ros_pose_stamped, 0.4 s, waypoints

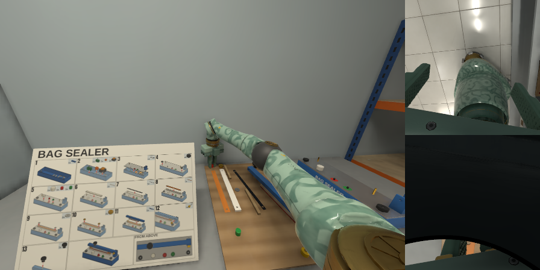R 619 -547 20, 0 1 -100, -32 -95 -1, 15. L 331 350 63, -7 -1 -100, 49 -87 -3, 110. Base. Head -46 20. Camera 222 -67 422, 65 -67 -35, -72 -70 0
right_pose: {position: {x: 0.6193, y: -0.5474, z: 0.0203}, orientation: {x: -0.987, y: 0.163, z: 0.000, w: 0.003}}
right_gripper: {position: 0.0150}
left_pose: {position: {x: 0.3306, y: 0.3499, z: 0.0631}, orientation: {x: -0.966, y: -0.255, z: 0.036, w: 0.006}}
left_gripper: {position: 0.1100}
base: {forward: 0.0000, left: 0.0000, turn_left: 0.000}
head: {pan: -0.800, tilt: 0.355}

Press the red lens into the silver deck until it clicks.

right_pose: {position: {x: 0.6190, y: -0.5481, z: 0.0297}, orientation: {x: -0.987, y: 0.162, z: -0.001, w: 0.003}}
right_gripper: {position: 0.0002}
left_pose: {position: {x: 0.3305, y: 0.3499, z: 0.0631}, orientation: {x: -0.966, y: -0.255, z: 0.035, w: 0.007}}
base: {forward: 0.0001, left: 0.0001, turn_left: 0.000}
